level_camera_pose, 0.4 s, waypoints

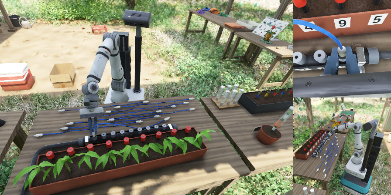R -231 644 478, 15 70 -70, -97 -2 -22, 12. Base. Camera 726, 4 64 77, 100 -6 0
R442661370515570430403498478012 B500500500

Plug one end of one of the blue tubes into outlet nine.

R442667369515572432403498477000
